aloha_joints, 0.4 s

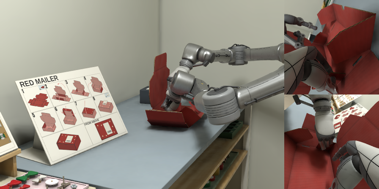R joints 67 51 -60 114 72 -59 18, 634 -56 855, 2 2 -100, 52 85 3, 58, tips 10 0 134, 16 102 136, 7 47 80, -11 43 71. L joints 56 52 -62 117 52 -47 -15, 659 87 795, 51 3 -86, -9 100 -1, 0, tips 18 -41 121, 20 -55 122, 7 -48 68, -11 -46 60. Torso joints 569. Camera 222 1728 1259, 30 -93 -21, -95 -31 0
[0.979, 0.912, -1.090, 2.035, 0.908, -0.828, -0.260, 0.00, 0.018, -0.041, 0.121, 0.020, -0.055, 0.122, 0.007, -0.048, 0.068, -0.011, -0.046, 0.060, 1.171, 0.887, -1.050, 1.987, 1.251, -1.024, 0.317, 0.56, 0.010, 0.000, 0.134, 0.016, 0.102, 0.136, 0.007, 0.047, 0.080, -0.011, 0.043, 0.071, 0.569]

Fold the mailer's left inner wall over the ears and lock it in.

[0.972, 0.904, -1.099, 2.018, 0.906, -0.824, -0.266, 0.00, 0.020, -0.061, 0.113, 0.024, -0.037, 0.111, 0.007, -0.048, 0.068, -0.011, -0.045, 0.061, 1.019, 1.085, -0.900, 2.085, 1.526, -0.833, -0.035, 0.56, 0.010, 0.000, 0.134, 0.017, 0.101, 0.136, 0.007, 0.047, 0.080, -0.011, 0.043, 0.071, 0.568]
